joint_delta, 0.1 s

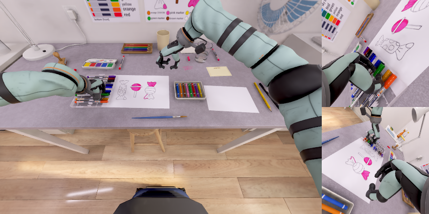R joints 106 41 -58 63 131 -87 -14, 674 -28 99, -1 0 -100, 13 99 0, 11, tips 14 23 90, 14 56 92, 5 37 62. L joints 100 85 -82 119 76 -70 84, 600 264 12, 0 8 -100, -100 7 1, 2, tips 17 -28 91, 15 -47 91, 6 -38 52. Torso joints 66. Base. Head 0 33. Camera 287 1 390, 55 0 -83, 0 -100 0

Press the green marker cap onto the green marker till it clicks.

R500500500500500500500499t500500500i501501500m500500500 L500500500500500500500499t500501500i500499500m500500500 B500500500
